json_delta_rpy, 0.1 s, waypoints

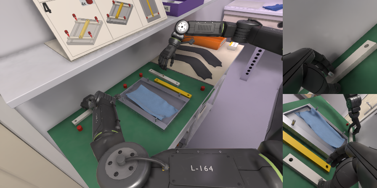R 573 -164 85, -1 0 -100, 12 99 0, 39, tips 12 13 104, 18 64 105, 3 65 105, -11 65 102, -23 66 91. L 716 254 20, 27 0 -96, -96 2 -27, 27, tips 13 -20 105, 18 -59 105, 3 -59 105, -10 -59 102, -23 -61 92. Base. Camera 234 429 522, 50 -53 -69, -76 -65 -6

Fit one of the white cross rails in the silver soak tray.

{"right": {"position": {"x": -0.2, "y": 0.7, "z": 0.2}, "thumb": {"thumb_x": 0.2, "thumb_y": -0.3, "thumb_z": 0.2}, "index": {"index_x": 0.0, "index_y": -0.3, "index_z": 0.1}, "middle": {"middle_x": 0.0, "middle_y": -0.3, "middle_z": 0.0}, "ring": {"ring_x": -0.1, "ring_y": 0.4, "ring_z": -0.1}, "little": {"little_x": -0.2, "little_y": -0.1, "little_z": 0.1}}, "left": {"position": {"x": 7.2, "y": 0.8, "z": 10.0}, "rotation": {"roll": 0.3, "pitch": 8.1, "yaw": 0.3}, "grip": 0.47, "thumb": {"thumb_x": 0.1, "thumb_y": 5.7, "thumb_z": 0.0}, "index": {"index_x": 0.1, "index_y": -7.0, "index_z": -0.1}, "middle": {"middle_x": 0.0, "middle_y": -5.7, "middle_z": 0.0}, "ring": {"ring_x": 0.0, "ring_y": -5.2, "ring_z": 0.0}, "little": {"little_x": 0.0, "little_y": -5.6, "little_z": 0.0}}}
